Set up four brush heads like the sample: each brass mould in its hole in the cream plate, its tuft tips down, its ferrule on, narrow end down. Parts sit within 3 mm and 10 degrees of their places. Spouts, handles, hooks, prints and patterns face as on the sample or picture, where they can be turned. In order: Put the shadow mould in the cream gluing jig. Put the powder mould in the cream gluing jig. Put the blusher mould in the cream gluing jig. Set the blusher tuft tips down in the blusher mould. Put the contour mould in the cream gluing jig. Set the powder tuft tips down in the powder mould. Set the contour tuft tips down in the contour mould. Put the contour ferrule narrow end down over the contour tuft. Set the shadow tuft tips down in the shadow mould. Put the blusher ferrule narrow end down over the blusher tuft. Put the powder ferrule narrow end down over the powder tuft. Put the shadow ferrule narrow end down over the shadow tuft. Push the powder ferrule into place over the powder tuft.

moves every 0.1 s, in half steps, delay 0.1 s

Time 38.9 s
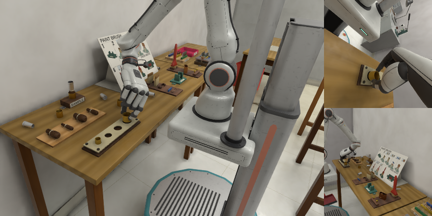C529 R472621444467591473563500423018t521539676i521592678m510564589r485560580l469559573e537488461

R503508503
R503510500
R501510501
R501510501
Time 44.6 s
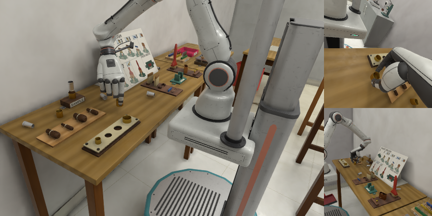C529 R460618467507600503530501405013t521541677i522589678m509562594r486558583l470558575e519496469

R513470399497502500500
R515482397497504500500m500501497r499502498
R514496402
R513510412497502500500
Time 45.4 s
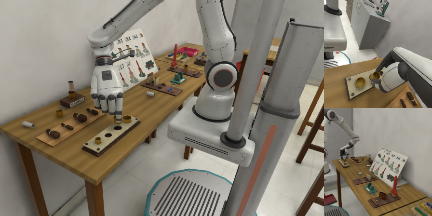C529 R464618431508600503526501404013t521542676i522589678m509563589r486560580l469559573e527491456

R501514499
hold
hold
R501498501499500501500
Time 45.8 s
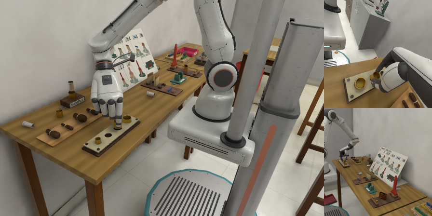C529 R464621430508600502526500404014t521542676i522589678m509563589r486560580l469559573e525492456

hold
hold
R501500501496500502500
R501502501493500502500
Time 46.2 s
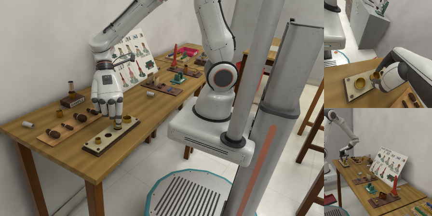C529 R464621430507600502526500404014t521542676i522589678m509563589r486560580l469559573e525492456

R503508503494500503500
R503510503
R501510501500500500500
R500510500
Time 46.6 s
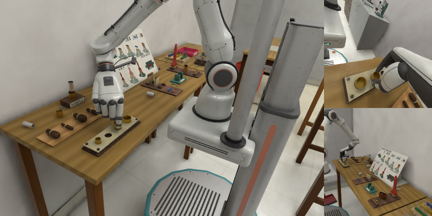C529 R464623430506600498526497404014t521542676i522589678m509563589r486560580l469559573e524492456

R501510501
R501506501
hold
hold
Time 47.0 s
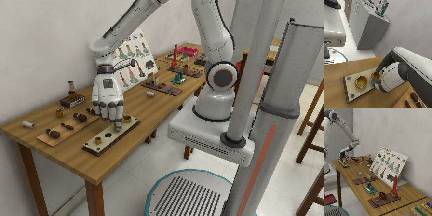C529 R464625430506600499526497404013t522542676i522589678m509563589r486560580l469559573e522493457

hold
Rt500505499i501495499
R503496500t500501500i500499500
R503494500t500499500i500501500
R501492501t500498500i500502500
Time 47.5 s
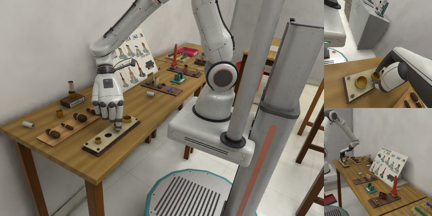C529 R464625430506600499526497404015t521541676i522590679m509563589r486560580l469559573e522493456

R499488501500502500500t500498500
R493482499500506497500t500497500i499502500
R479478497500512494500t500492500i499509499m500499506r500499502l501498503
R463478493500520492500t500494500i500509499r500497509l501497505
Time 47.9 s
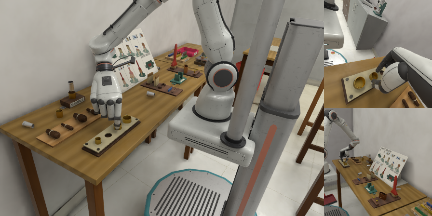C529 R463622430507600498523497403019t521538676i521593679m509563589r486560580l469559573e523492456

R443478489500526492500m500497507l501497508
R427478485498528490500t500501500i501500500m499499508r500499504
R414480484499526489500i500498500m499500509r500500503l500500504
R406482482500526492500r500500503l500500503
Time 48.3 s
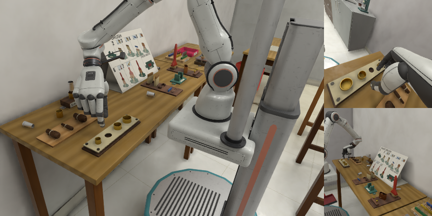C529 R449617427515599496504495400026t521533676i522600678m509561600r486557588l469556581e518495457

R404486481500528492500
R403490482500528492500m500501502r500500503l501500502
R401496481500528492500r500500503
R401502481500528494500l501500501
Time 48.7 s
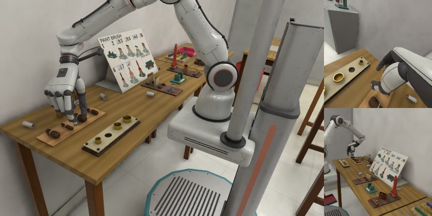C529 R428615422523597492483496402025t521534676i522600678m509562605r486557592l469556584e505503457

R410506483500528494500
R421510485498528493500
R438516487500526494500
R454520491500524494500
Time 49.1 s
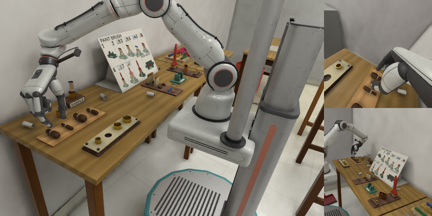C529 R409617418528595487463498407025t521534676i522600678m509562605r486557594l470556584e494515456

R473518494500516497500
R489516498500508500500
R499510499500504503500
R501502501
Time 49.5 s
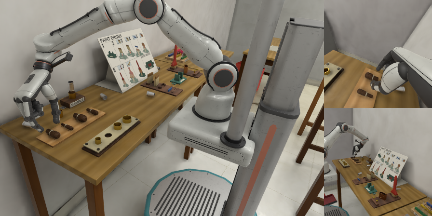C529 R403621416530594484454500411025t521534676i522600678m509562605r486557594l470556584e489520456

hold
hold
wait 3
R503496500
hold
